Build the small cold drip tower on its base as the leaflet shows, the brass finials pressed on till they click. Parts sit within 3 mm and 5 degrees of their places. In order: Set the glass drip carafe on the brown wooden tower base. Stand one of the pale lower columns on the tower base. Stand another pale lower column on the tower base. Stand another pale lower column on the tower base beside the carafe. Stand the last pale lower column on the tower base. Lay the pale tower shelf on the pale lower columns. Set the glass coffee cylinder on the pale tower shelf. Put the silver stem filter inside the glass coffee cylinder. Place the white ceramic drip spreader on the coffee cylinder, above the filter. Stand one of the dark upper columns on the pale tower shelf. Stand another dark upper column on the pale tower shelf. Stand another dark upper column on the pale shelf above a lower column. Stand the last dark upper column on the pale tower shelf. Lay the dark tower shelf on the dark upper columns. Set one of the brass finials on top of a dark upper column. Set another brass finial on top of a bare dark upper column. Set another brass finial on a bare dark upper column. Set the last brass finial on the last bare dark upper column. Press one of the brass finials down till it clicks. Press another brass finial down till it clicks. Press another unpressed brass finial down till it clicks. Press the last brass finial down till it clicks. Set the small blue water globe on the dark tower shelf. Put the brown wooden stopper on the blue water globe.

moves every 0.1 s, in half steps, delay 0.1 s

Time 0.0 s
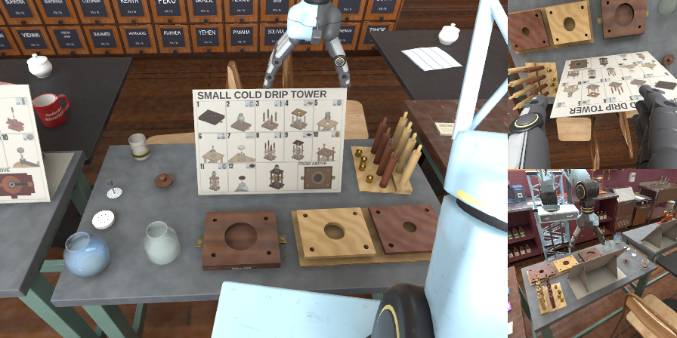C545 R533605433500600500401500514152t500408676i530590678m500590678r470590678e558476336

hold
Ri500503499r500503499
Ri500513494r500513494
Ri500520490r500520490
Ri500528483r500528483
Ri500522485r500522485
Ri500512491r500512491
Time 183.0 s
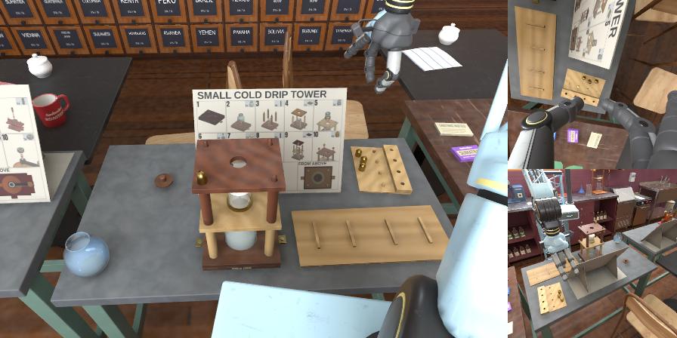C545 R583618449498600499488501599030t500473676i530624657m500526678r470625657e583492348

R516606519502552498500e503552546
R503610507502548500500e492548544
R498612502502546500500e486546543
R496614499502544498500e486550543
R496612499502542498500e488552543
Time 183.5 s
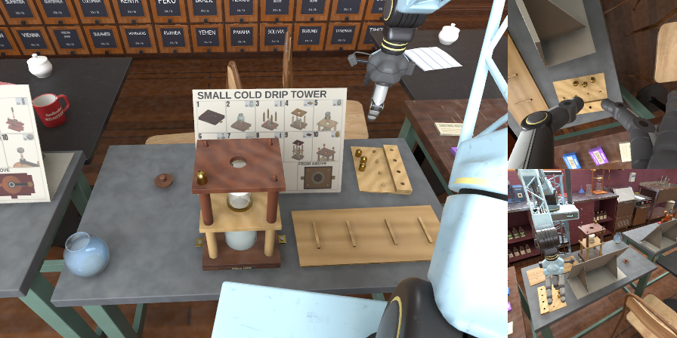C545 R588646453498600499535501594030t500473676i530624657m500526678r470624657e583507361

R494610499502538500500e488556543
R496598499502530500500
R496578499502522500500
R498548500502512500500
R498520500
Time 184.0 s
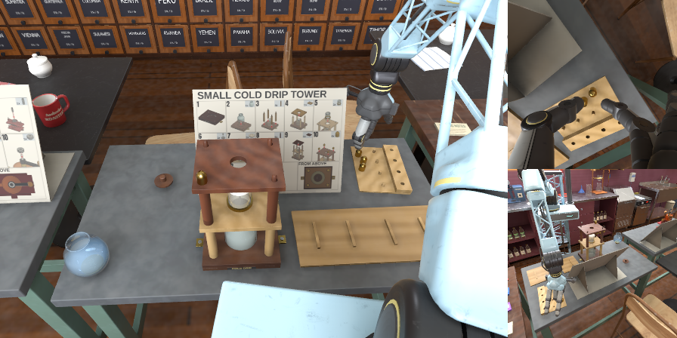C545 R588673453499600500563501578030t500473676i530624657m500526678r470624657e580521372

hold
R500498498500500500500
hold
R502508500
R502524500502500498500
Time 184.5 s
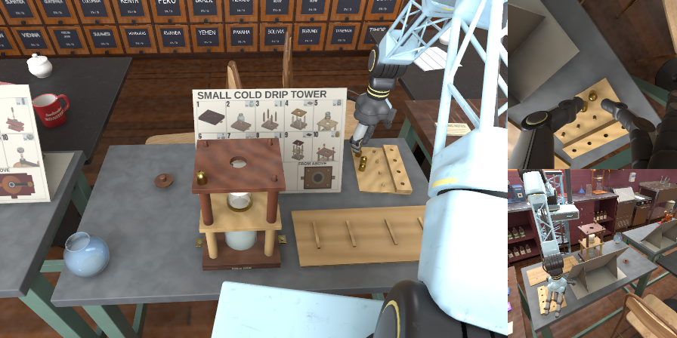C545 R587676453499600500565501576030t500473676i530624657m500526678r470624657e580523373

R502536500
R500538500
R502526500
R500512500
hold
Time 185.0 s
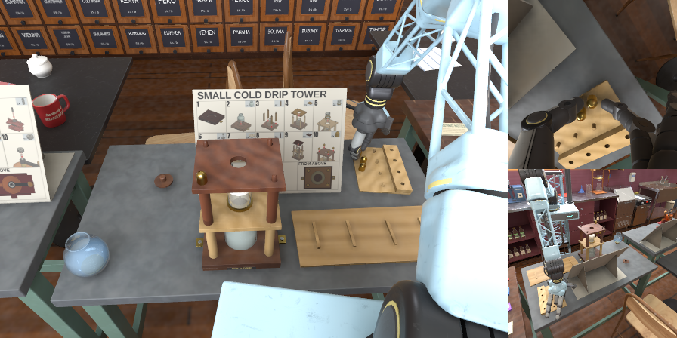C545 R588683453500600500565500576030t500473676i530624657m500526678r470624657e580528376

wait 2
Rt500503500m500496500
Rt500504500m500495500
Rt500504500m500495500
Rt500504500m500495500
Rt500504500m500495500
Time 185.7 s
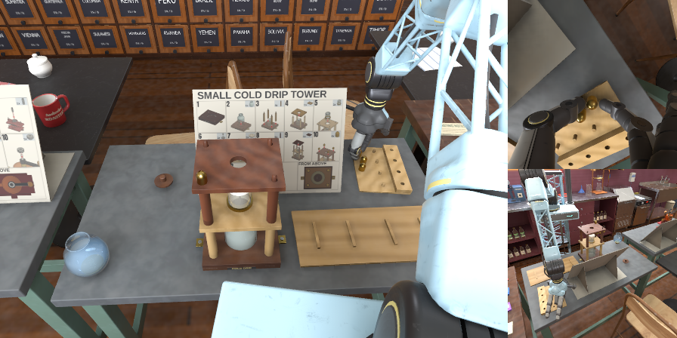C545 R588684453500600501565500576022t500476676i530624657m500521678r470624657e580528376

Rt500504500m500495500
Rt500499500m500498499
Rt500504499i500498502m500492497r500499501
Rt500508497i500493506m500486494r500495504
Rt500512496m500483493r500492507
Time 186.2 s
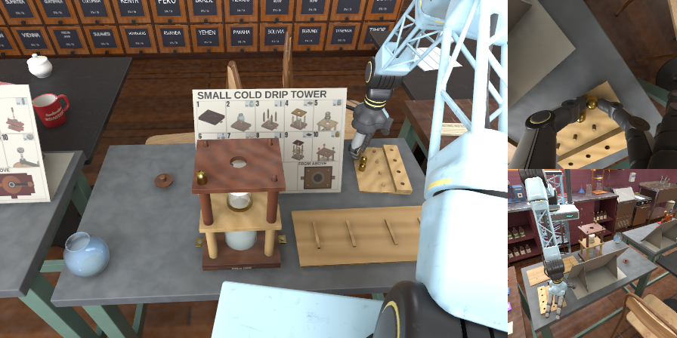C545 R588684453500600501565500576016t500478676i530624658m500517678r470624658e580528376

Ri500492506r500493506
Ri500492506r500492506
R502486500t500511496i500492506m500484494r500491506
R502460500i500492505r500493505
R502428502i500492505r500492505
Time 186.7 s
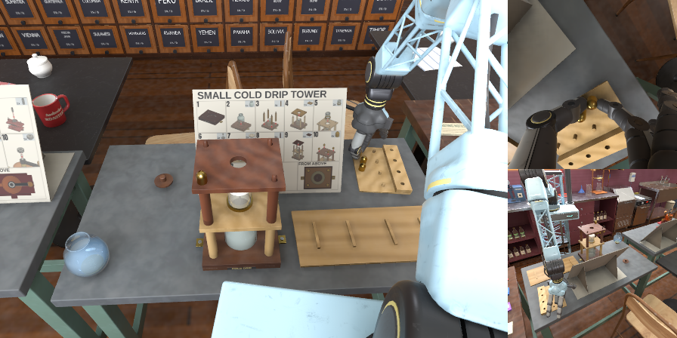C545 R588683453500600501565500576014t500479676i530612667m500516678r470612667e580527375

R507404503i500492505r500492505
R511392506i500492505
R516390507i500494503r500495503
R516390507498498500500e505448462
R516390507e505452462
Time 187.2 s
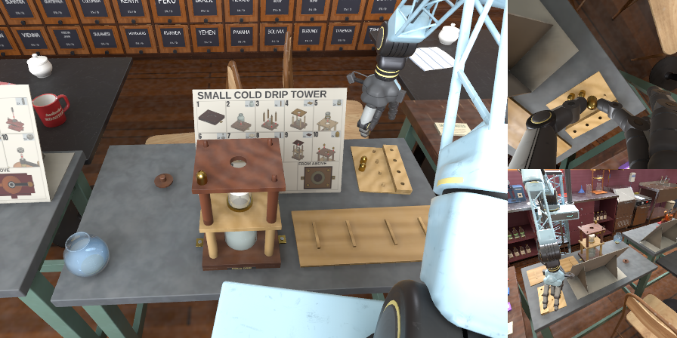C545 R590658455500600501565499576014t500479675i530600674m500517678r470603673e579512367

R514388508i500497501r500498501e501452463
R509388506500500500500
R498392498i500496501
R479396488500498500500
R454408474
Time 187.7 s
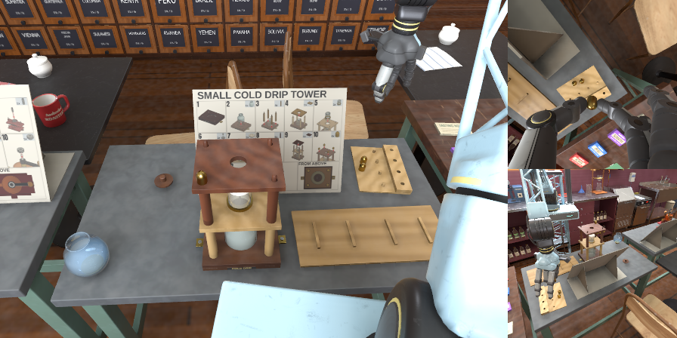C545 R593628456500600501564499577014t500479675i530596676m500517678r470600675e578499357

R433428458
R419450448
R412466445
R406478443
R406486443498498500500
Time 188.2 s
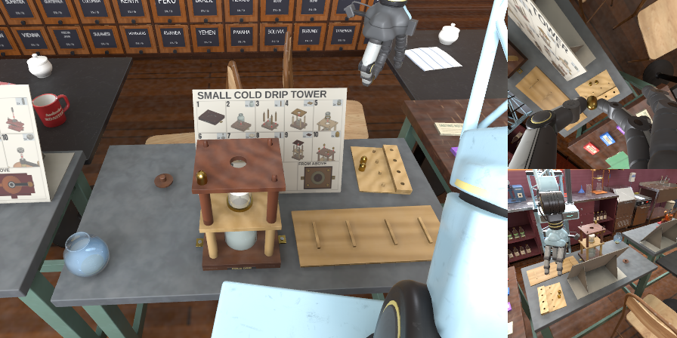C545 R575610445500600502563498577014t500479675i530594676m500517678r470600675e568483343

R405490441
R406490443e466468460
R405490441500500500500e468472459
R406490443
R405490441
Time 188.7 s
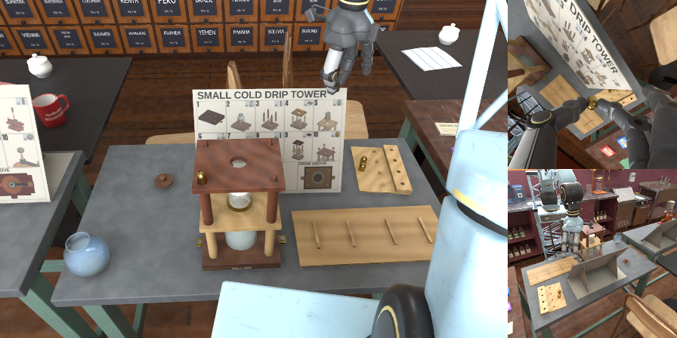C545 R546607427501600502563498578014t500479675i530594676m500517678r470600675e555472329

R406490443498498500500
R405490441
R405490441
R405492441
R406490443500498502500
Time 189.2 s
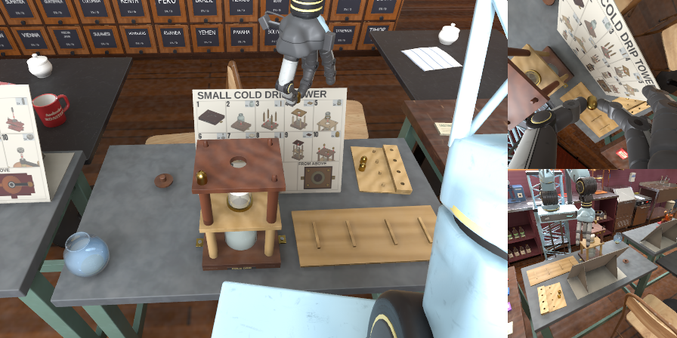C545 R523605413501600502562498578014t500479675i530594676m500517678r470600675e546467321

R406490443
R406490443500500500500
R406490443
R406492443
R408496442
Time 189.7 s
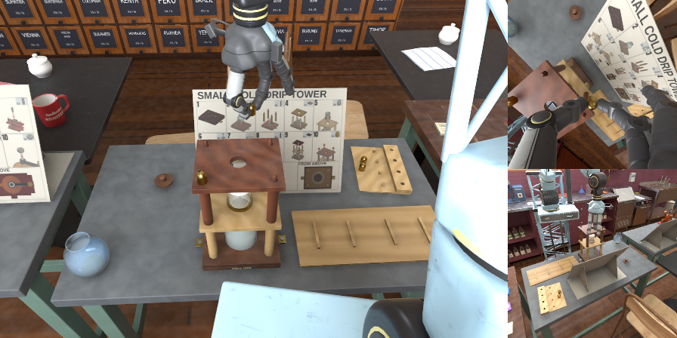C545 R497602398501600502562498579014t500479675i530594676m500517678r470600675e538463313

R408502444500498500500
R426516455
R456532474
R482532489498500502500
R495518497
